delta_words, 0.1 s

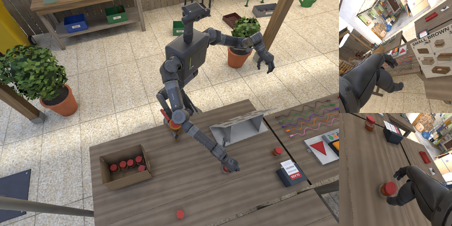R 332 1192 330, 0 100 0, 90 0 -44, 65, tips 15 7 125, 24 87 126, 6 87 125, -10 41 66, -21 40 59. L 620 917 923, 16 97 -19, -62 24 74, 55, tips 15 -12 124, 24 -82 125, 7 -82 125, -10 -40 66, -22 -39 60. Base. Camera 1281, -4 84 54, 100 5 0

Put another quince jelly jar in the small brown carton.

R down 19 tipaway 0 open 1t500500500i500500500m500500500l500500500 L right 0 tipaway 0 open 1t500500500i500500500r500500499l500500500 B500500500
